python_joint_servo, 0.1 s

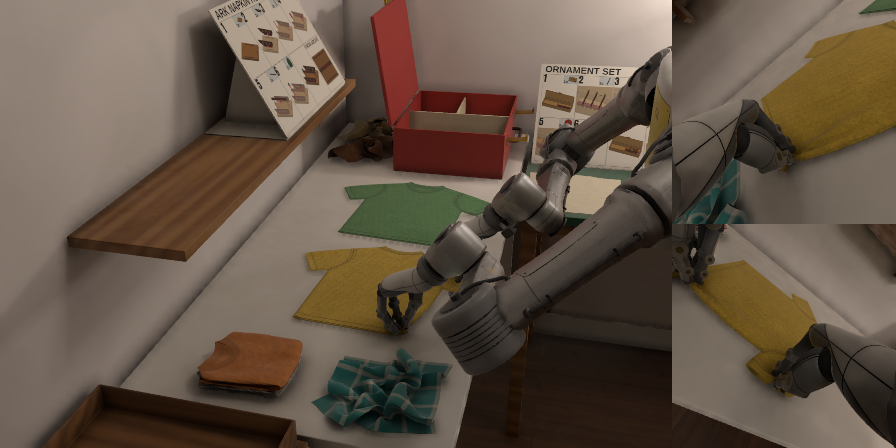R joints 30 44 -76 130 0 -92 91, 467 -130 17, 3 0 -100, 100 -7 3, 0, tips 17 43 135, 27 53 135, 5 52 135, -11 52 132. L joints 49 43 -86 118 11 -77 94, 555 87 18, 3 -1 -100, -100 7 -4, 0, tips 17 -41 135, 25 -55 136, 6 -54 135, -11 -52 132. Torso joints 735. Base. Camera 264 1345 888, 28 -85 -45, -95 -30 -4
right.servo_j([0.532, 0.764, -1.329, 2.273, -0.007, -1.603, 1.596])
right.gripper.move(0.000)
right.move_thumb(0.017, 0.043, 0.135)
right.move_index(0.027, 0.053, 0.135)
right.move_middle(0.005, 0.052, 0.135)
right.move_ring(-0.011, 0.052, 0.132)
left.servo_j([0.860, 0.752, -1.494, 2.059, 0.197, -1.339, 1.646])
left.gripper.move(0.000)
left.move_thumb(0.017, -0.041, 0.135)
left.move_index(0.025, -0.055, 0.136)
left.move_middle(0.006, -0.054, 0.135)
left.move_ring(-0.011, -0.052, 0.132)
torso.move(0.735)
base.move(0.000, 0.000, 0.000)

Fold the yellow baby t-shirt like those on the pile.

right.servo_j([0.534, 0.763, -1.327, 2.273, -0.003, -1.605, 1.595])
right.move_thumb(0.023, 0.085, 0.111)
right.move_index(0.018, 0.030, 0.123)
right.move_middle(0.005, 0.040, 0.128)
left.servo_j([0.860, 0.752, -1.494, 2.060, 0.200, -1.340, 1.645])
left.move_thumb(0.023, -0.086, 0.111)
left.move_index(0.018, -0.029, 0.123)
left.move_middle(0.006, -0.043, 0.128)
